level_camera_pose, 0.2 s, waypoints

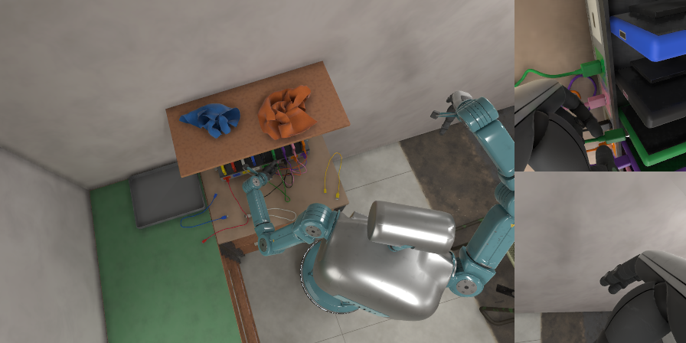R 511 999 517, 0 100 0, 39 0 92, 96, tips 15 -12 123, 21 106 124, 4 106 125. L -39 1558 592, 65 4 75, -1 -100 6, 6, tips 17 -32 106, 18 -62 109, 7 -45 63. Base. Camera 1653, -9 94 33, 100 9 0
R628750379500600500539500592096t500500500i500500500m500500500 L490890398565504575499400506006t500500500i500500500m500500500 B500500500

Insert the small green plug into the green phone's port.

L491890397567502574499400504000t501496500i501506499m500501512
